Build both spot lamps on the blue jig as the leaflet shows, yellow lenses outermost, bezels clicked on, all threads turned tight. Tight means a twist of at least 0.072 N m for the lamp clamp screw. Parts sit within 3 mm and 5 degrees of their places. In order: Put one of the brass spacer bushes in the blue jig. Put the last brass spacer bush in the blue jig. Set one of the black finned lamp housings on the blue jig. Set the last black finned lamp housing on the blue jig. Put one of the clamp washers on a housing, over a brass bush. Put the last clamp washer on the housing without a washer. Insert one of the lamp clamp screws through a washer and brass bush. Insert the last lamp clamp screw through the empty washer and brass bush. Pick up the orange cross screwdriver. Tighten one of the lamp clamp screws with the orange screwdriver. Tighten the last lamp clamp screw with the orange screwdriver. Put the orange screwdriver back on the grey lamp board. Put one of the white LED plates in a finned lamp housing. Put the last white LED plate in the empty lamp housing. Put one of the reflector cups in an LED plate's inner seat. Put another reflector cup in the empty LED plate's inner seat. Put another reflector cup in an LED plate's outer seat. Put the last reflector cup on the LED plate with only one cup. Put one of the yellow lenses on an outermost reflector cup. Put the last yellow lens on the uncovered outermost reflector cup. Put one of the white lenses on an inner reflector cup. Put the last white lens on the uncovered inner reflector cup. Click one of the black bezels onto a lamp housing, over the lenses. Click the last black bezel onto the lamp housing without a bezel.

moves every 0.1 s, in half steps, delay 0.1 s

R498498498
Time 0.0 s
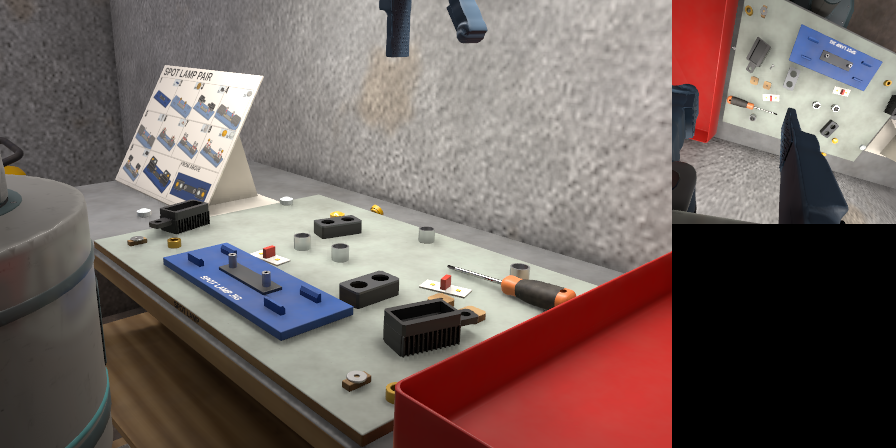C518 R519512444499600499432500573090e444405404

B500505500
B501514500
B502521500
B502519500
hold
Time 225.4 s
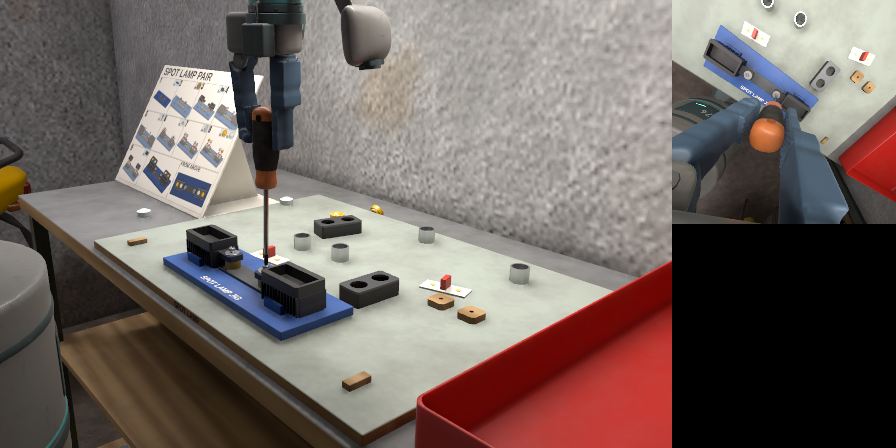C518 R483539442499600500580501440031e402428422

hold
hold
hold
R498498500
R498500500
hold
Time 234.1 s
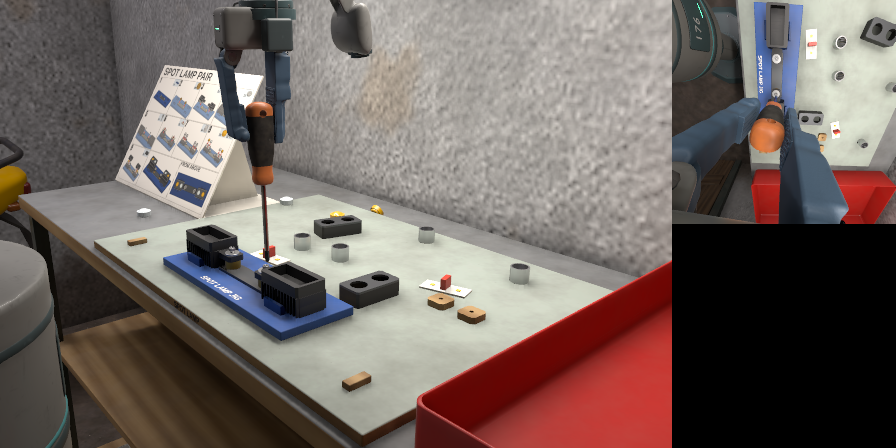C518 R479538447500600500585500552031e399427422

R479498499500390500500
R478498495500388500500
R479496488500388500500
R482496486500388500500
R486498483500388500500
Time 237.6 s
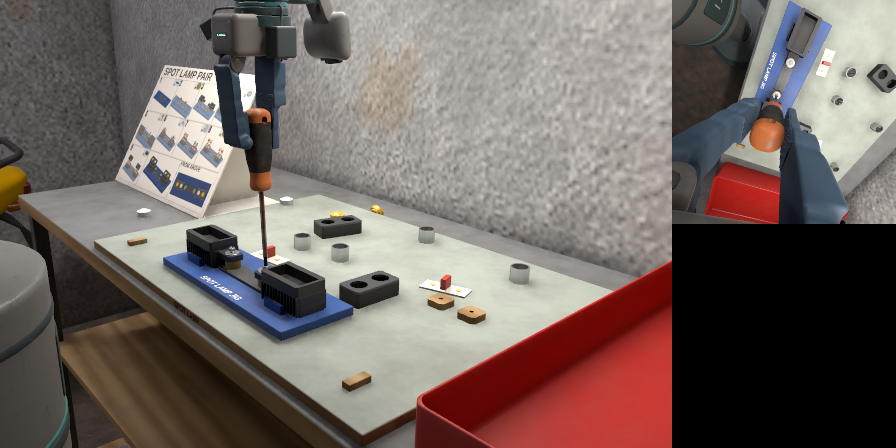C518 R478540447499600499576501565031e400427422

R516500490500614498500
R513500487500614498500
R511500483500614498500
R506500480500614498500
R504500481500606498500
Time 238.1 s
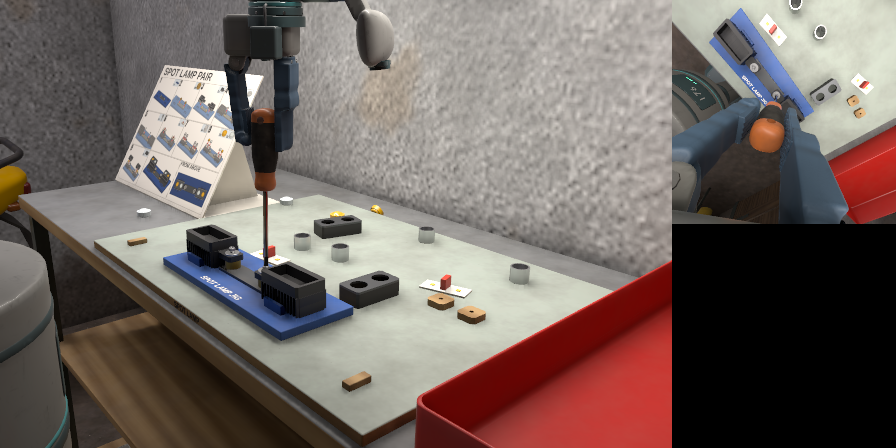C518 R483540443499600500589501455031e403428422

R499500488498566500500
R499500496
hold
R498500498500500498500
hold
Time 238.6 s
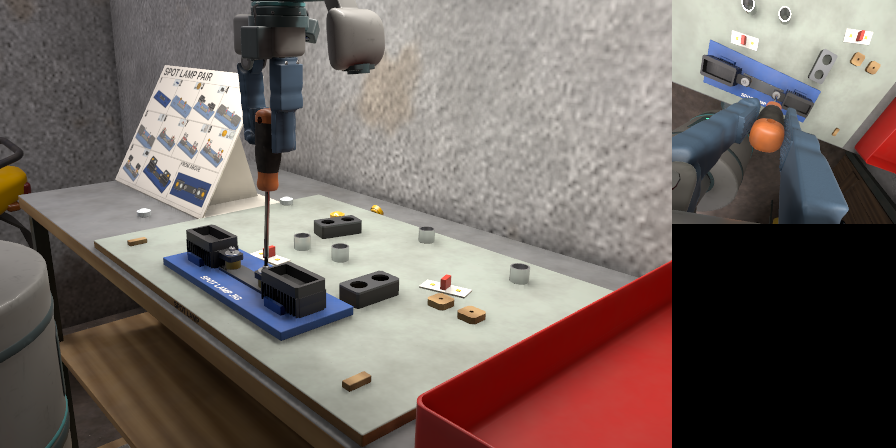C518 R483540442499600499573500431031e403428422

hold
R498494500500498498500
R497488503500488498500
R496486509500452498500
R493490514500414500500
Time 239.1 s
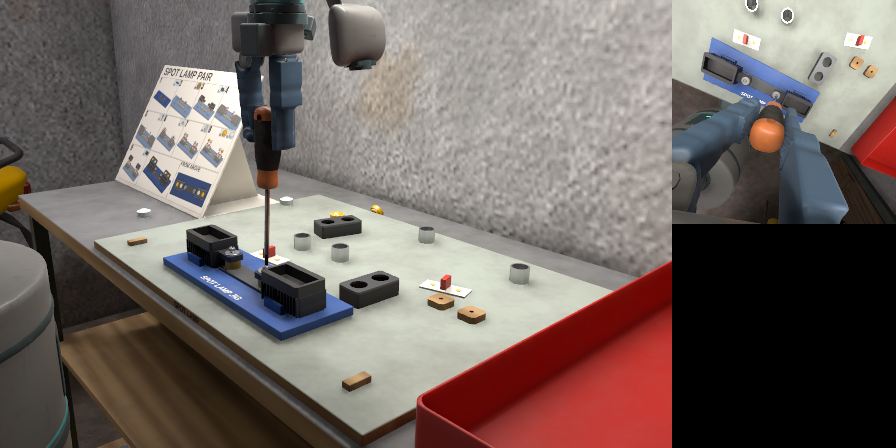C518 R483538443500600499583500444031e402428422

R489494517500396500500
R486496518500392500500
R483496514500390500500
R480496511502388500500
R479498505502388502500
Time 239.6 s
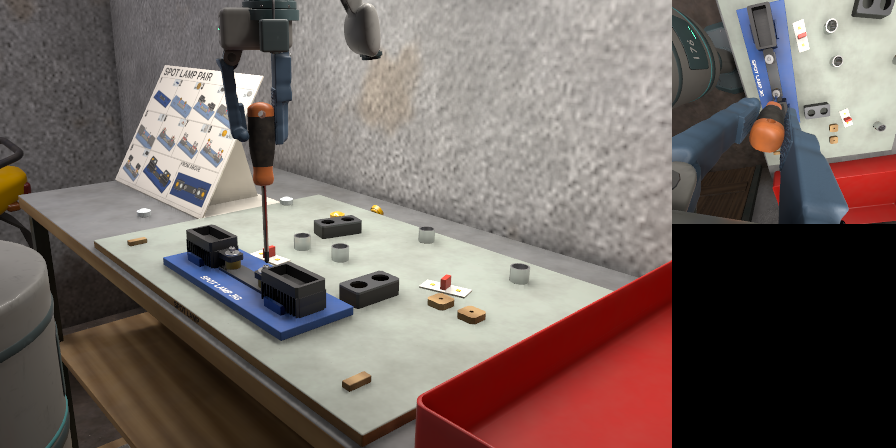C518 R480538447500600499595500532031e400428422

R476498501500388502500
R477498499500388500500
R478496495500388500500
R481496488500388500500
R482498486500388500500
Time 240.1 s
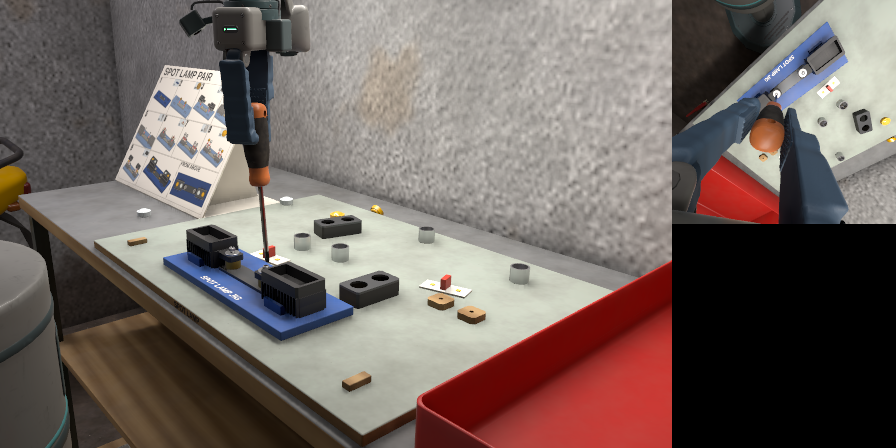C518 R475538446500600500517500599031e396427421

R486498483500388500500
R490498482498388500500
R493498479498388500500
R497498478498388500500
R503496479498388500500
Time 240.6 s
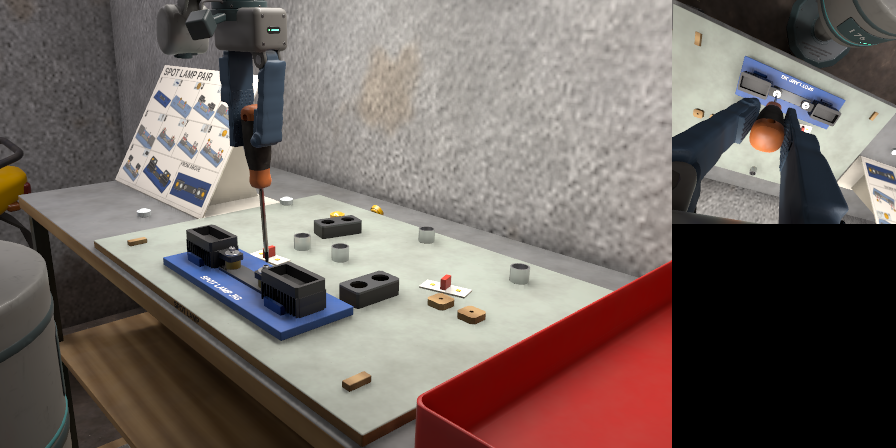C518 R472538441499600500422500562031e393426419

R508496482500388500500
R511498485500388500500
R513498487500388498500
R516498490498388498500
R515500493498396498500
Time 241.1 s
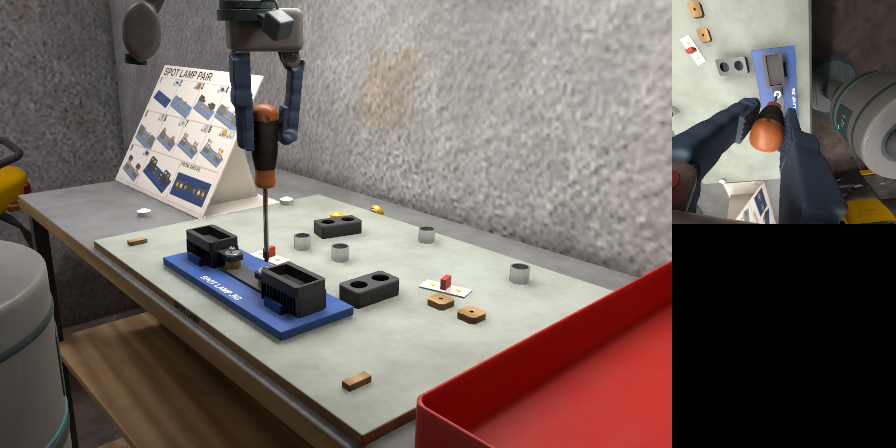C518 R476538437499600500408499461031e395426419

R507502496500434498500
R500502500
R498504500500496500500
R496506501500506500500
R490504502500548500500
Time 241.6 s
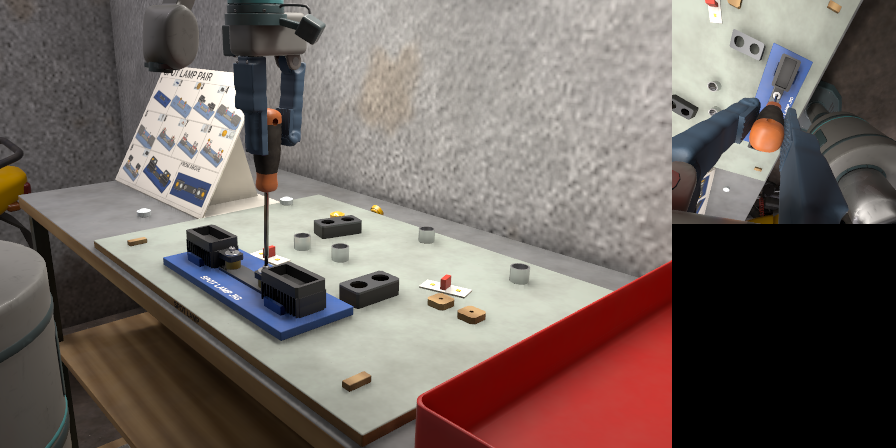C518 R477539436499600499430499429031e397427420

R480500504502590500500
R479502509502610498500
R482502512502614500500
R485502516502614500500
R487502517502612500500
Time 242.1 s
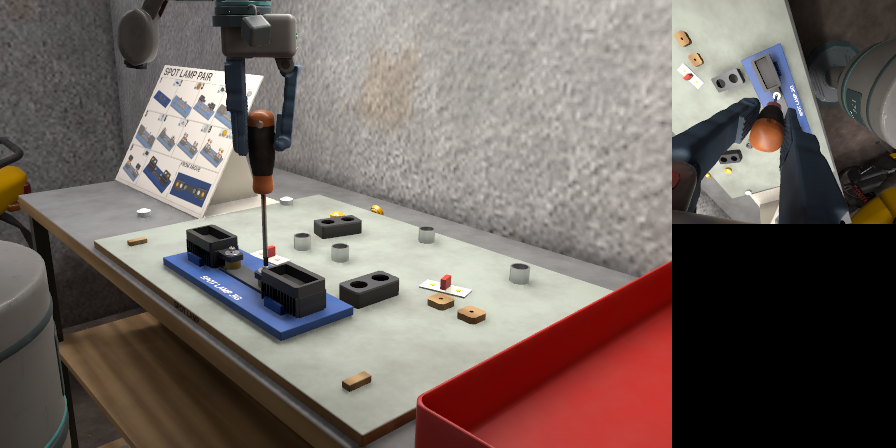C518 R473540439499600499400499508031e395426419

R492502520502612498500
R496502519503614497500
R502500520503614497500
R506500517503614497500
R510500516502614498500
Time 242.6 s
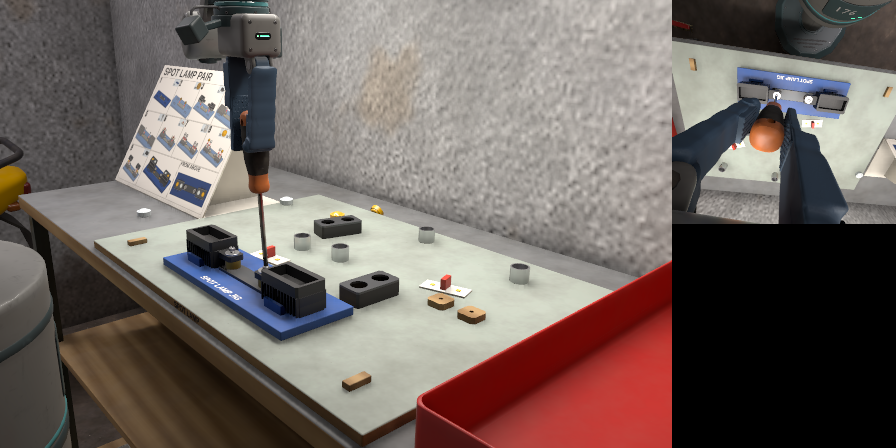C518 R472540444499600499459501591031e395427420

R513500513502614498500
R517500511502612498500
R518500506501612496500
R519500502499614496500
R520500500499614496500
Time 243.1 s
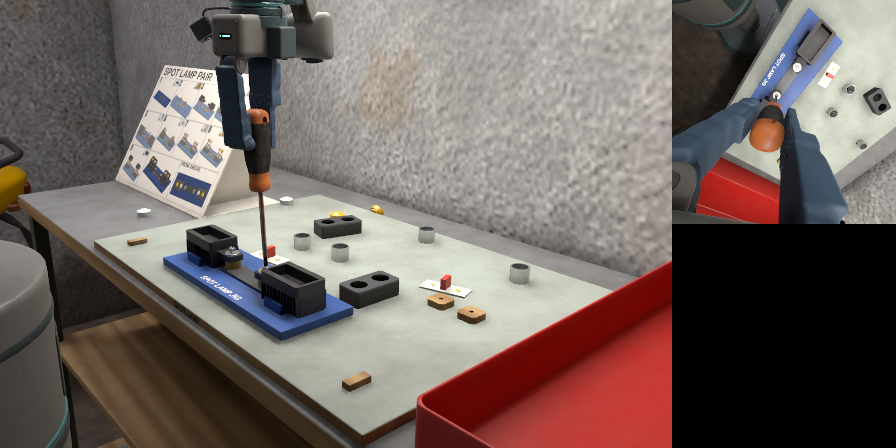C518 R477540447499600500560501580031e399427422

R519500494500614498500
R516500490500612498500
R513500485500612498500
R511500483500614498500
R506500480498614498500
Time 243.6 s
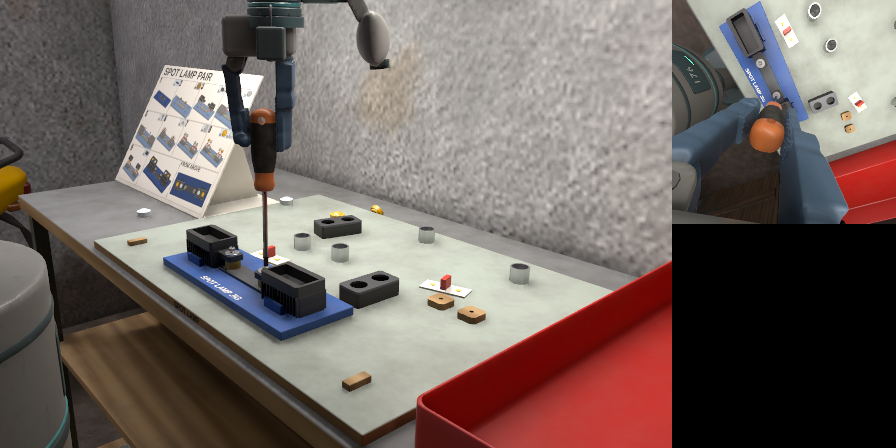C518 R482540445499600500599501485031e403428422

R502500481498606498500
R499500488498566498500
hold
hold
R498500498500500500500
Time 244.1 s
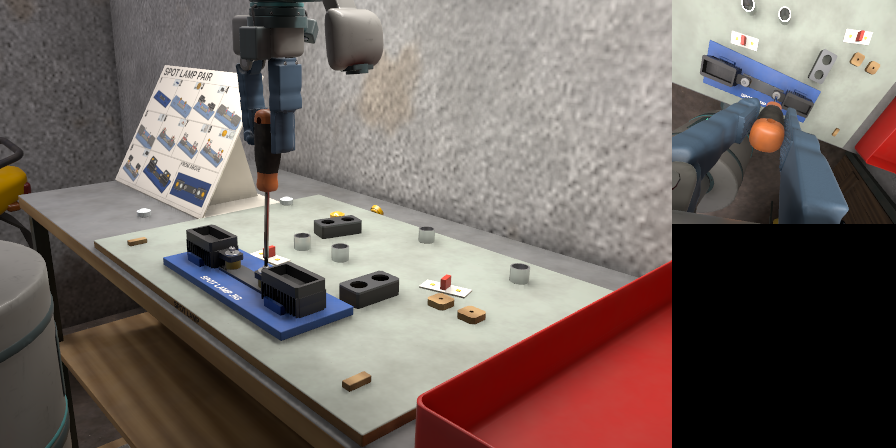C518 R483540442499600499573500431031e403428422

hold
hold
R498494500500498498500
R498488502500488498500
R496486509500452498500
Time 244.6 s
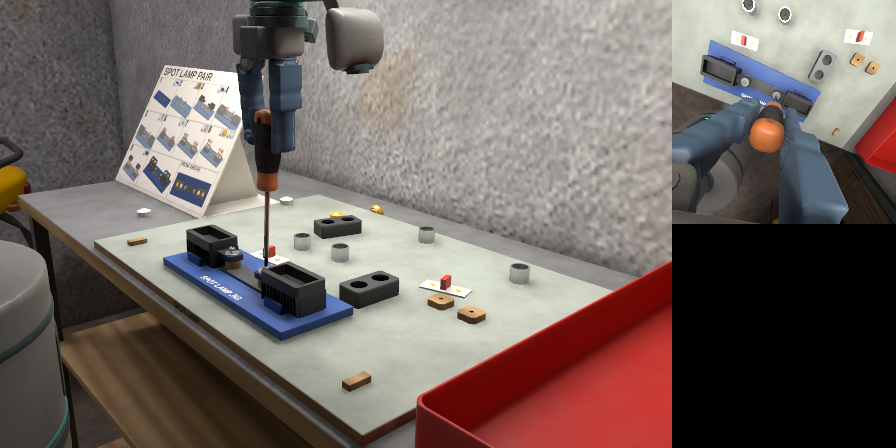C518 R483539442499600500573500432031e403428422

R493490516500414500500
R490494519500396500500
R486496518500390500500
R481496515500388500500
R479496509502390500500
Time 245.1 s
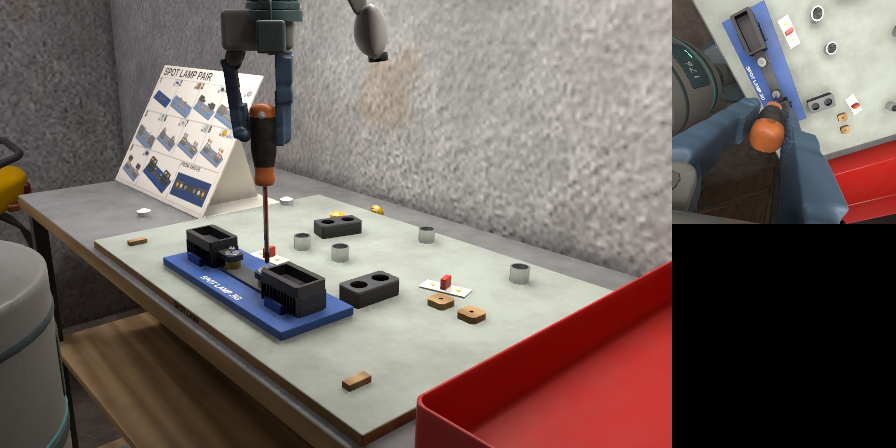C518 R481538446500600499599500512031e401428422

R477498505502390500500
R476498501500388500500
R477496499500388500500
R478496495500388502500
R481498488500388502500
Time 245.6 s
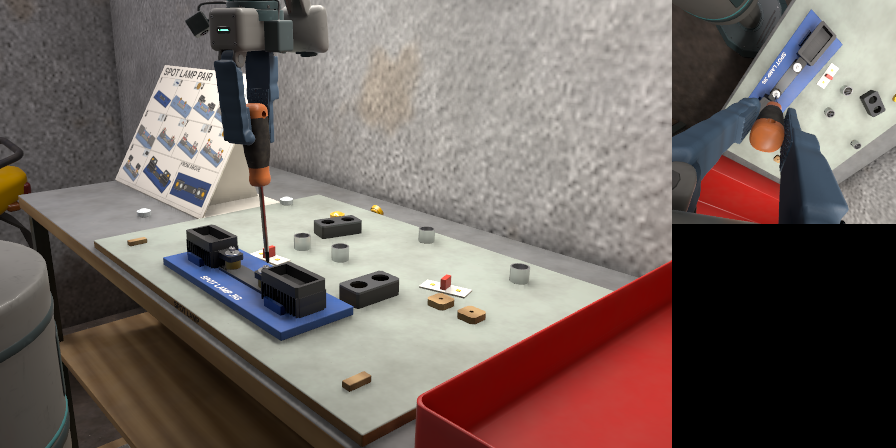C518 R475538447500600500528500596031e396427421

R482498484500388500500
R485498481500388500500
R489496480498388500500
R495498479498388500500
R500498480500388500500
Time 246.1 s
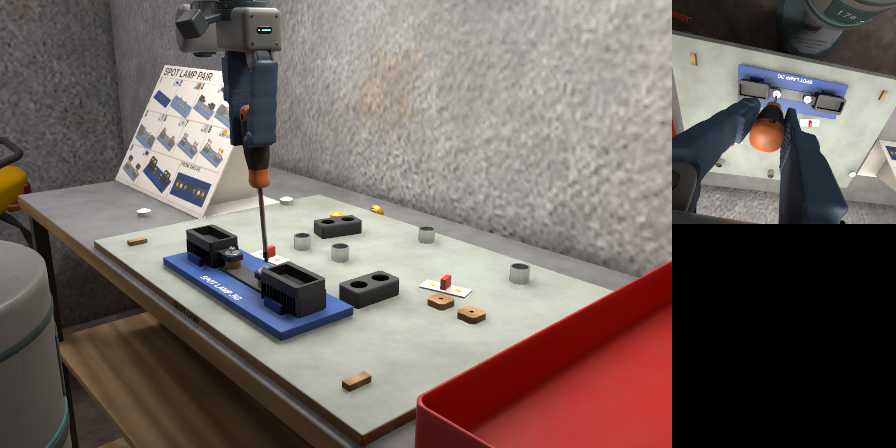C518 R472538442499600500429499570031e393426419

R501498479500388498500
R506498480498388498500
R511496483498388498500
R515498486498386500500
R516498490500388500500
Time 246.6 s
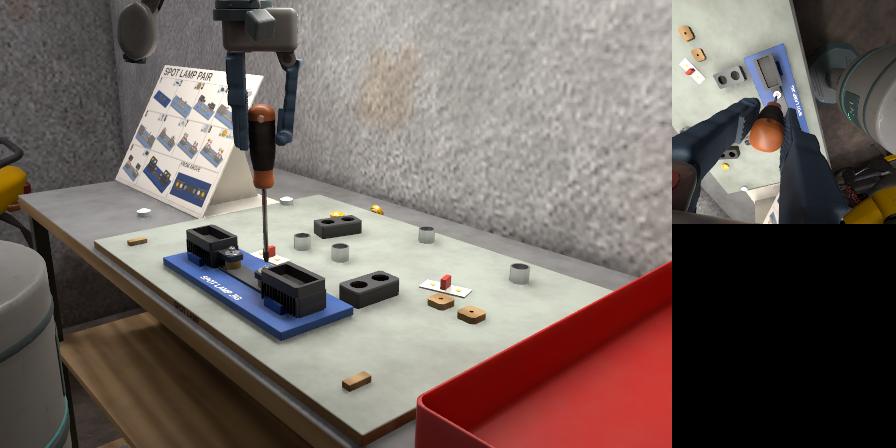C518 R474538437499600500402499482031e394426419

R517500494500396498500
R510500498500434498500
R500504500
R496504501
R496506501500508500500
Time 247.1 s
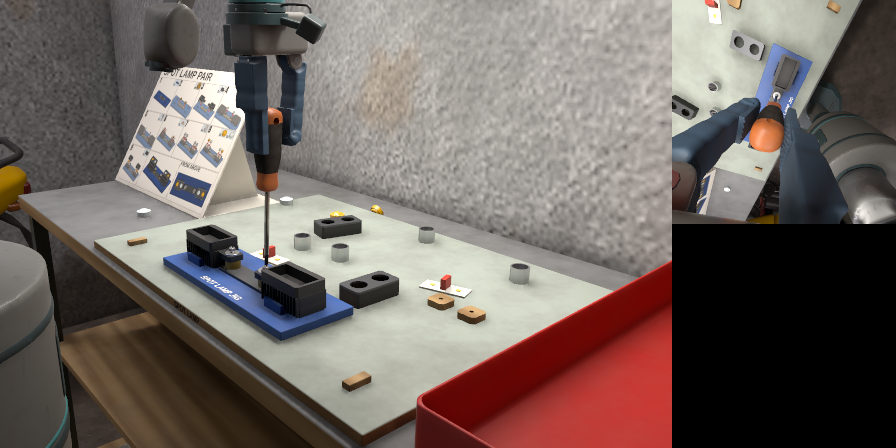C518 R478539436499600499430499429031e397427419

R488504501500546500500
R480502504502588500500
R477500509502610498500
R480500513502614500500
R485500516502612500500
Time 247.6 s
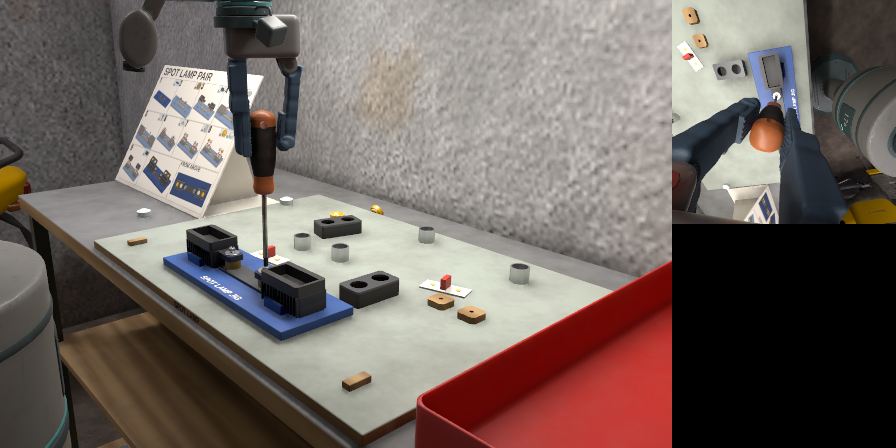C518 R474540438500600499401500487031e395426419

R489500517502612500500
R492500520502614500500
R496500519504614499500
R500500520503614497500
R506500519502614498500
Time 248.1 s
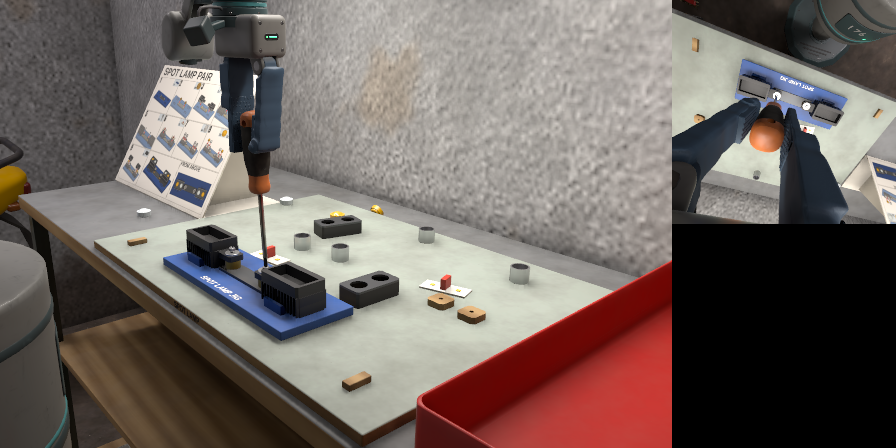C518 R472540443499600499441500581031e394426420

R510500518502612498500
R514500515502612498500
R517500511501614496500
R518500506501614496500
R519500502501614496500
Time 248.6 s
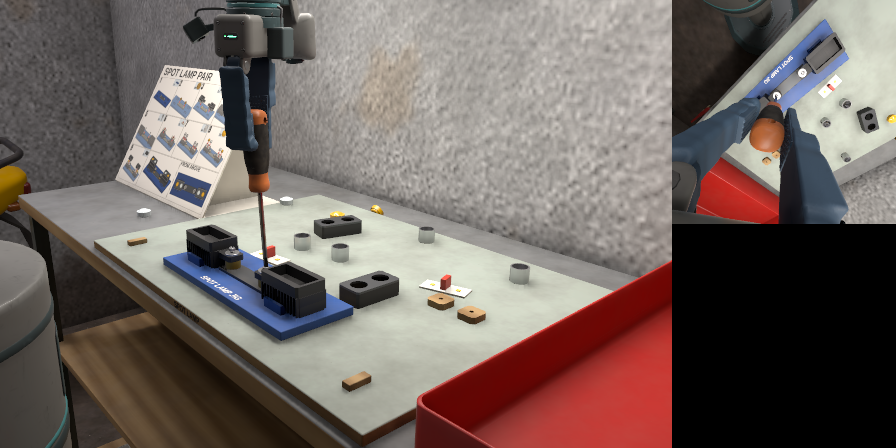C518 R476540447499600499552501586031e399427422

R520500498502614498500
R519500494500612498500
R518500490500612498500
R515500486500614498500
R513500483500614498500
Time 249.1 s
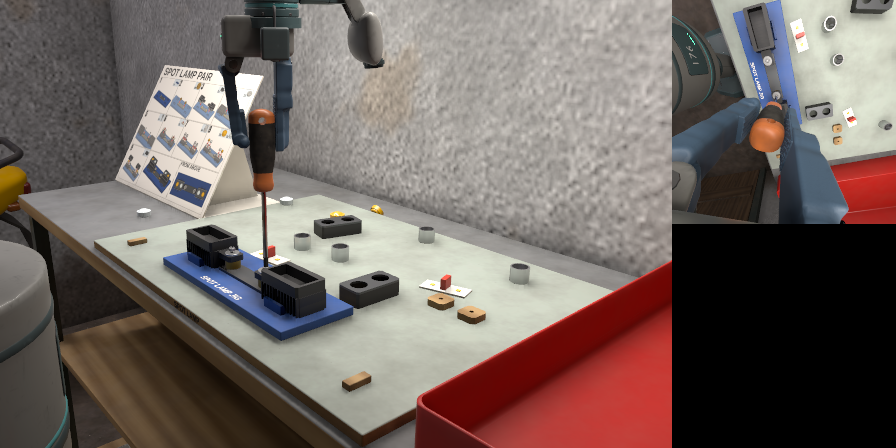C518 R481540446499600500600501507031e402428423

R508500480498614498500
R504500481498606498500
R499500488498566498500
hold
R498500498500504498500
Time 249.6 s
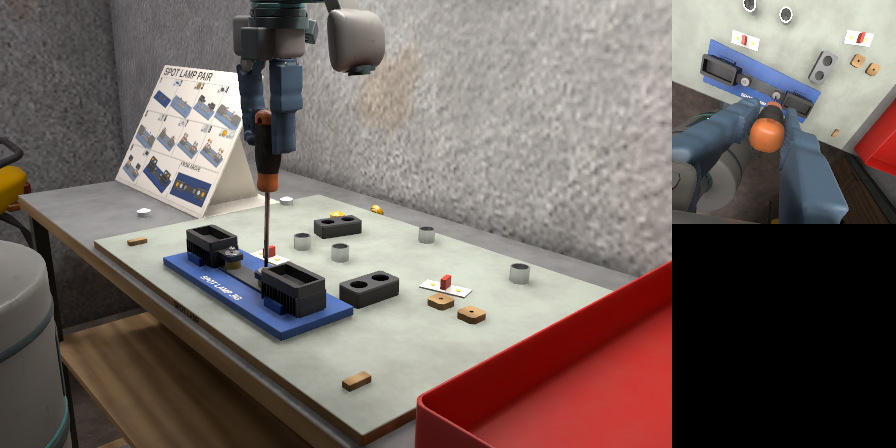C518 R483540442499600500573500431031e403428422

hold
hold
R498492500500498500500
R498486502500488498500
R496486509500452498500
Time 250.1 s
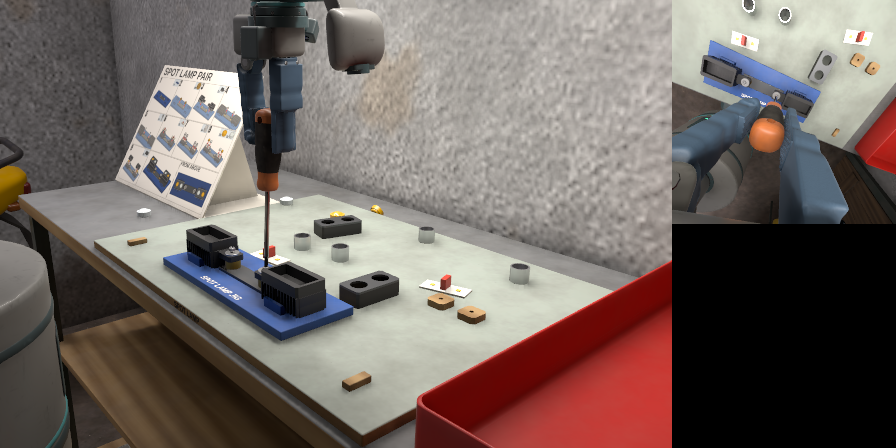C518 R483539442499600500574500432031e403428422

R491492516500416500500
R490496519500396500500
R486496518500390500500
R480496513500388500500
R477496509502388500500
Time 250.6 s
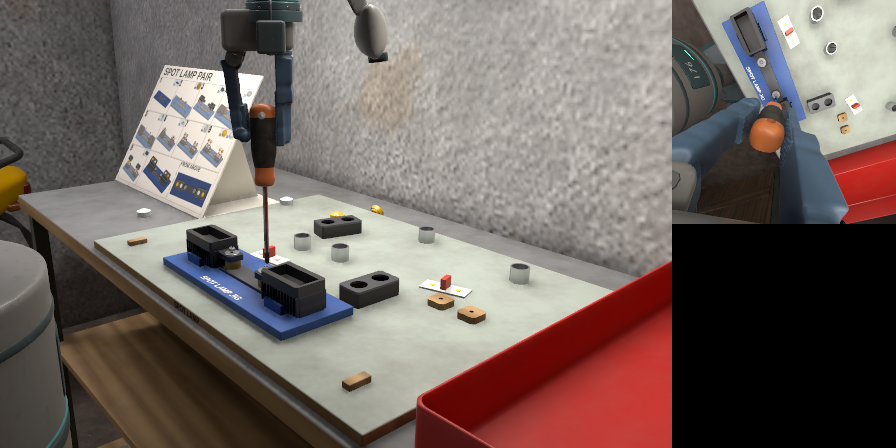C518 R481538446500600499599500512031e401428422

R477498505502388500500
R478498501500390500500
R477498497500390500500
R478496493500388502500
R481496488500388502500
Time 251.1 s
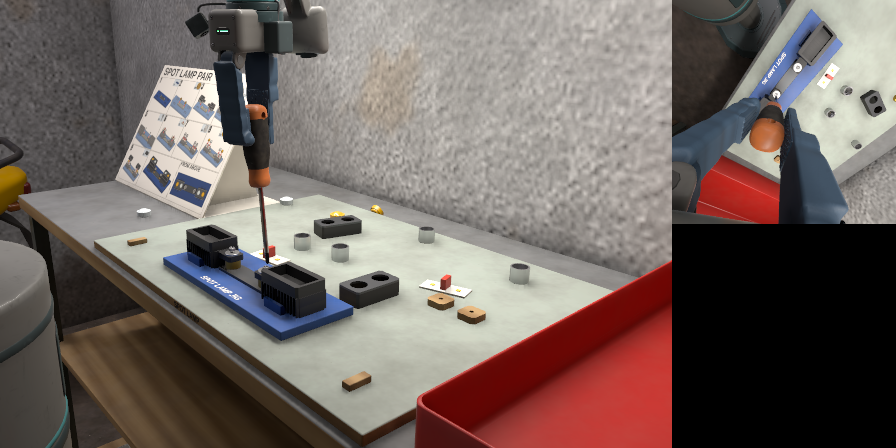C518 R475538447500600500538500592031e397427421

R482498486500388500500
R486498483500388500500
R489496480498388500500
R495498479498388500500
R499498478500388500500
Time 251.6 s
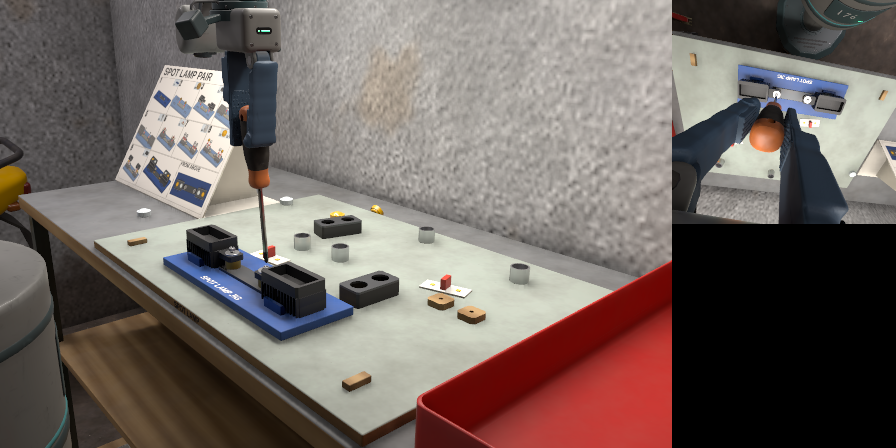C518 R472538442499600500437499578031e393426420

R503498479500388498500
R508498480498386498500
R511496483498386498500
R515496486500388500500
R516498490500388500500
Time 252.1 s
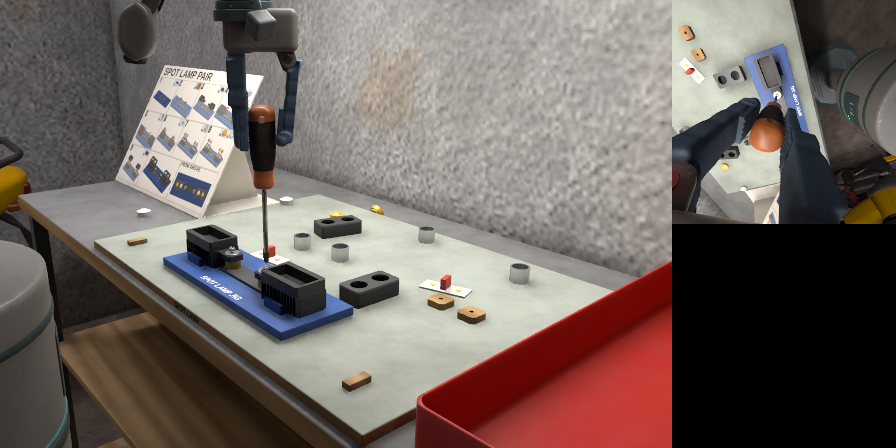C518 R474538437499600500402499482031e394426419

R517500494498396498500
R510502498498436498500
R500504500500478498500
R496504501
R496504501502506500500
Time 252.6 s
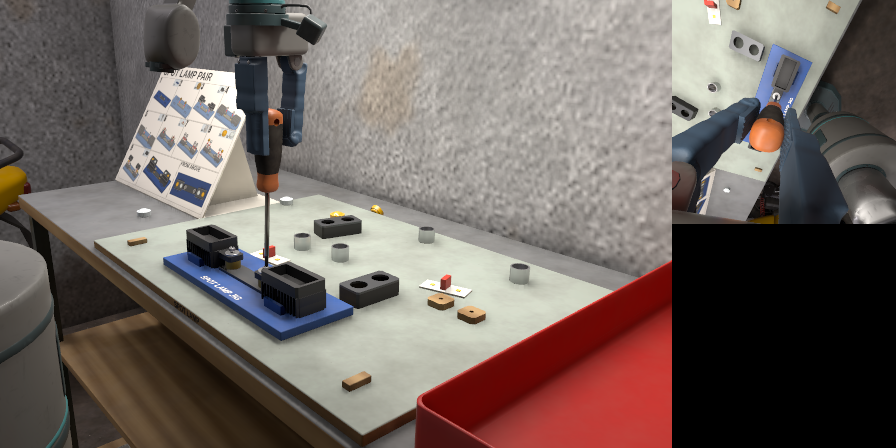C518 R478539436500600499430499429031e397427420

R488504503502544500500
R482502504500586500500
R479500509500606500500
R482500510502610500500
R485500514502610500500
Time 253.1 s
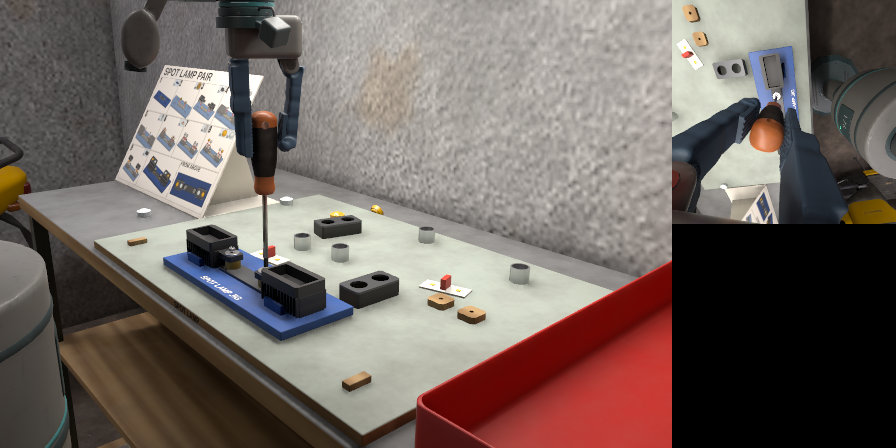C518 R474540438499600499400499495031e395426419

R487500517502610500500
R490500519502608498500
R494500520502608498500
R500500518502610498500
R504500520502610498500
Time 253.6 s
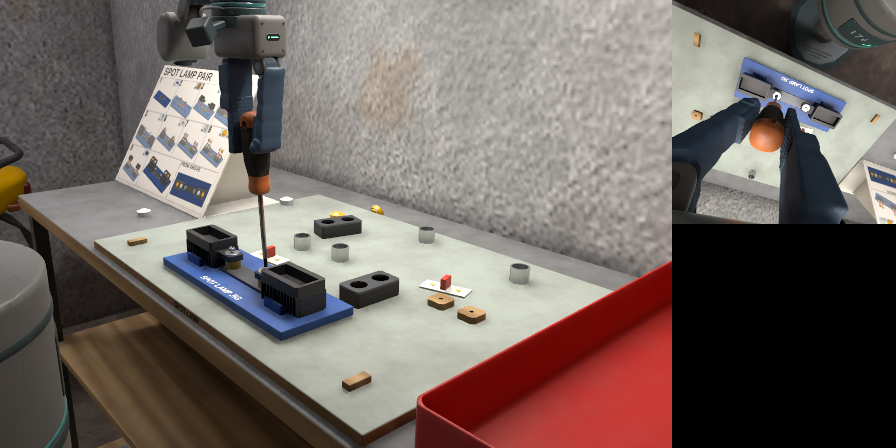C518 R472540443499600498436501577031e394426420

R508500517502608498500
R511500514502608498500
R513500511502610498500
R516500509501610496500
R517500504499608496500
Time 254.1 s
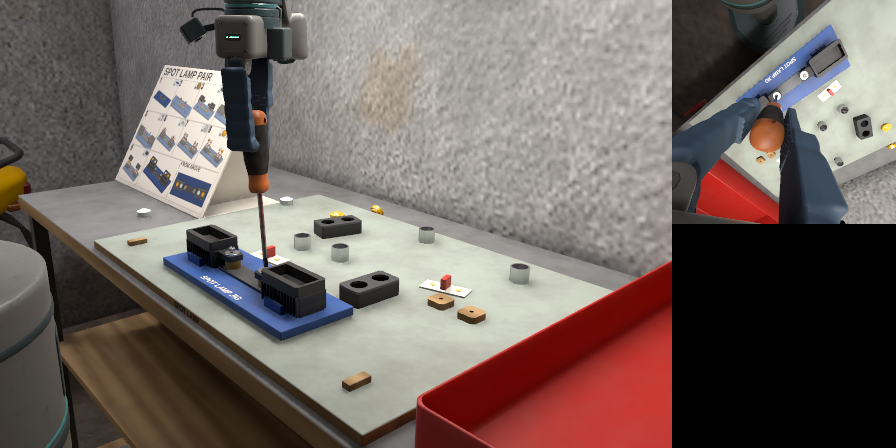C518 R475540447499600499534501594031e397427422

R519500502500608498500
R520500496500610498500
R517500492500610498500
R516500488500608498500
R513500487500604498500
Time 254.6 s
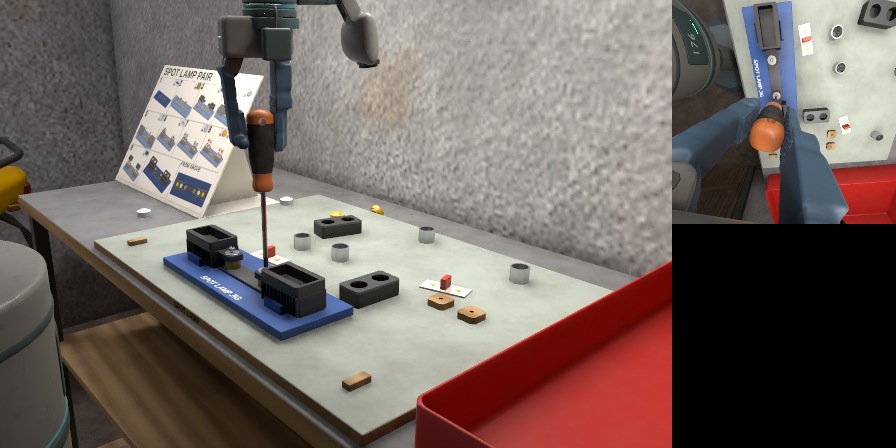C518 R481540446499600500600501509031e402428423

R508500488500580498500
R504500491500552498500
R501500494500540498500
R501500494498538498500
R501500494500536498500
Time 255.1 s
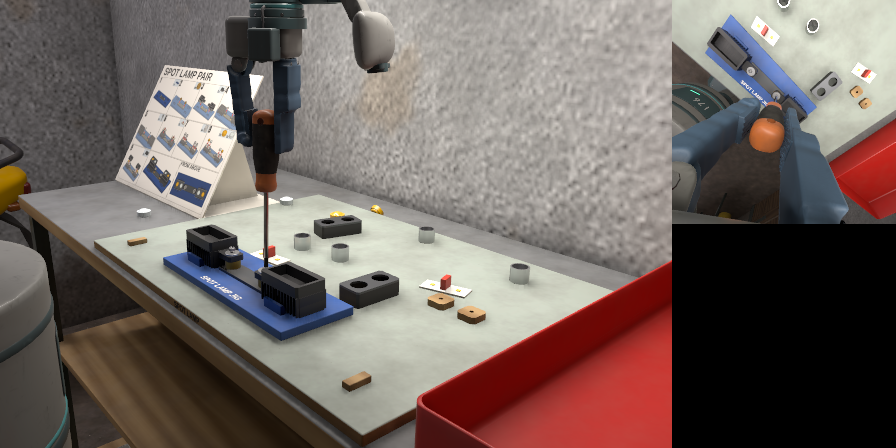C518 R483540444499600500591501459031e403428422

R500500492500536500500
R500500492500538498500
R498500492500536498500
R499500494500522498500
hold
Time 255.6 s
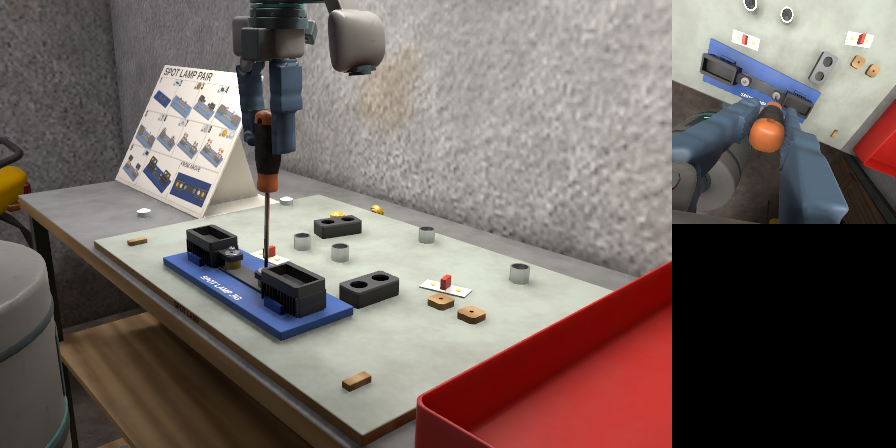C518 R483540442499600500573500432031e403428422

hold
R498492500500498498500
R497486503500490498500
R495486507500456500500
R493492514500422500500
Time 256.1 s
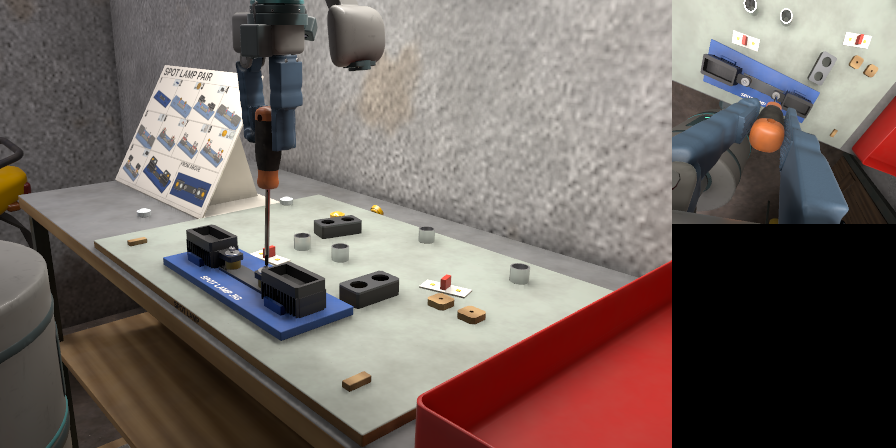C518 R483539443500600499577500436031e402428422

R491496516500404500500
R487496517500398500500
R483496514502398500500
R480496511502398500500
R479496507500398500500
